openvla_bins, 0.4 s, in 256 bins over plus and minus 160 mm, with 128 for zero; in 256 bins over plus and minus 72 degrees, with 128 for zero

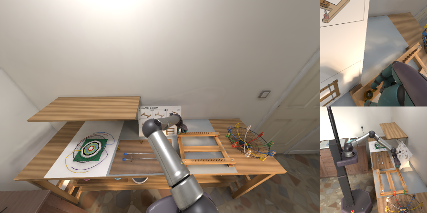R 188 247 1011, -16 83 53, 88 -12 45, 14, tips 14 27 124, 15 67 126, 7 44 75, -10 40 66, -21 39 60. Base. Camera 888, 0 -80 -60

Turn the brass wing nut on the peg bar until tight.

128 129 128 128 193 177 35 128 128 128 128 128 128 128 128 128 128 128 128 128 128 128 128 128 128
